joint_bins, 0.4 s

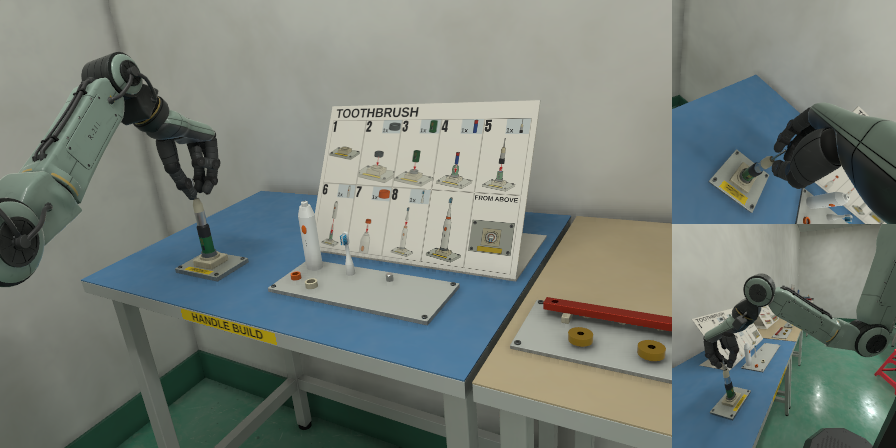R joints -34 0 120 -11 -83 12, 494 256 172, 5 -1 -100, 94 33 5, 10, tips 21 43 148, 32 74 149, 7 69 149, -13 52 67. Torso joints 745. Camera 48 -705 445, 59 73 -35, 74 -66 -13

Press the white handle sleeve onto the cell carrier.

179 138 133 158 114 91 89 127 116 128 127 140 128 129 142 128 128 126 136 128
